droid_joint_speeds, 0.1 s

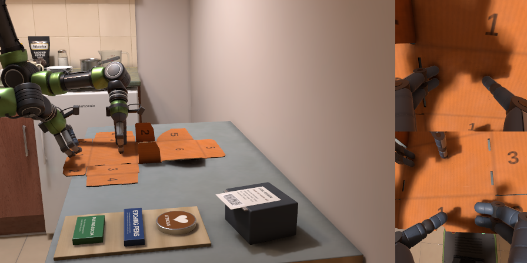R joints -19 -31 120 48 -56 80, 354 -53 38, 48 17 -86, 8 -99 -15, 40, tips 0 -29 129, 12 28 131, -12 28 131. L joints -15 6 92 38 -86 107, 485 38 19, 1 0 -100, 0 -100 0, 72, tips 0 45 145, 12 -45 146, -12 -45 146. Torso joints 659. Base. Camera 523 -1341 444, 15 95 -27, 99 -16 0

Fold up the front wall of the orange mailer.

[-0.90, -0.37, -0.07, -0.18, 1.12, 0.20, 0.69, 0.000, 0.000, 0.000, 0.000, 0.000, 0.000, 0.000, 0.000, 0.000, 0.00, 0.00, 0.01, 0.00, 0.00, 0.00, 0.43, 0.000, 0.000, 0.000, 0.000, 0.000, 0.000, 0.000, 0.000, 0.000, -0.001, 0.000, 0.000, 0.00]
